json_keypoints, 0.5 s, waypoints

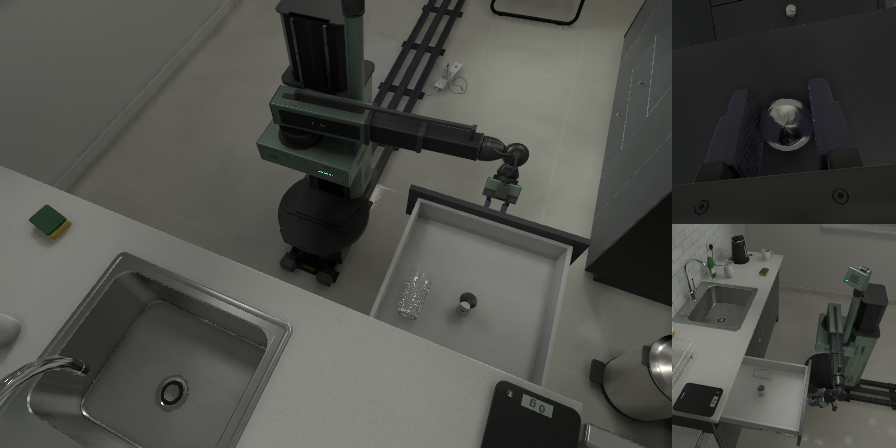R 133 680 802, 75 0 -67, 0 100 0, 34. Camera 882 585 1872, -44 -26 -86, -41 91 -7
{"arm": {"points": [43.6, 680.0, 881.7, 133.0, 652.9, 801.6, 133.1, 707.0, 801.7]}}

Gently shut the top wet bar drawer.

{"arm": {"points": [225.3, 680.3, 881.6, 314.8, 670.3, 801.6, 314.8, 690.4, 801.7]}}
